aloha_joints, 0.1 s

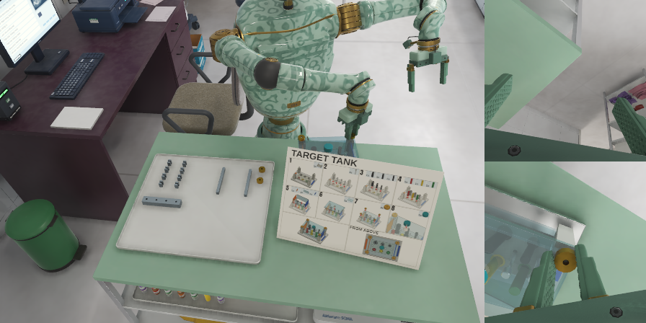R joints 110 -7 -107 76 133 -90 89, 452 96 115, -1 0 -100, -28 96 0, 22. L joints 133 85 -107 127 119 -102 74, 428 378 231, 38 0 -92, 0 100 0, 110. Torso joints 306. Base. Camera 1312 -477 1056, -67 13 -73, 28 96 -8
[2.314, 1.482, -1.871, 2.221, 2.082, -1.784, 1.297, 1.00, 1.917, -0.128, -1.865, 1.321, 2.321, -1.573, 1.562, 0.20, 0.306, 0.000, 0.000, 0.000]

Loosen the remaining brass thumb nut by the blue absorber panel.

[2.313, 1.483, -1.871, 2.219, 2.080, -1.782, 1.294, 1.00, 1.844, -0.110, -1.771, 1.318, 2.253, -1.666, 1.137, 0.00, 0.306, 0.000, 0.000, 0.000]
